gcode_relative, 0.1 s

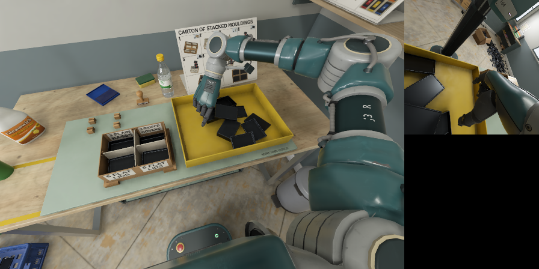R 509 -146 134, 14 8 -99, -84 53 -7, 62, tips 15 -5 124, 15 99 125, 6 44 74, -10 40 66, -21 39 60. Base. Camera 123 -22 579, 55 -15 -83, -26 -97 0

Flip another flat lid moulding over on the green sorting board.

G91 G1 X8.1 Y-19.0 Z-1.1 A0.1 B-1.0 C2.8 S61.9
